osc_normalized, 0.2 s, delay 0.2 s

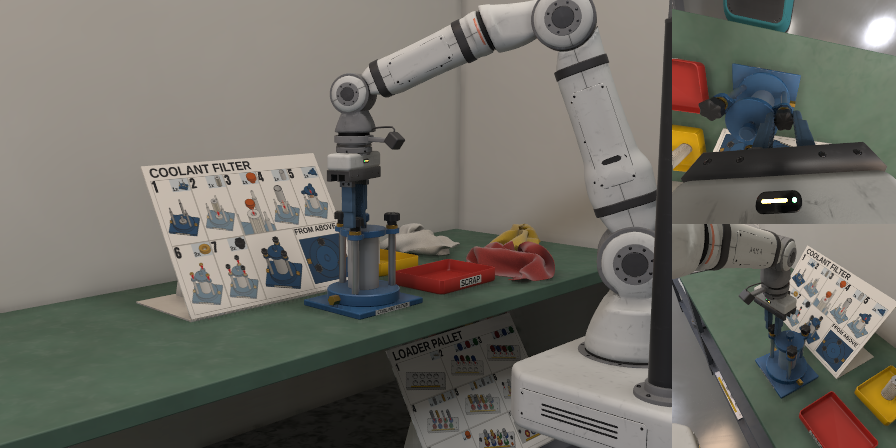R 474 233 170, 0 0 -100, -26 97 0, 25. Camera -603 1277 401, 72 -67 -16, -68 -73 -1

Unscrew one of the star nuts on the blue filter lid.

[0.000, 0.000, 0.000, 0.000, -0.017, 0.703, 0.63]
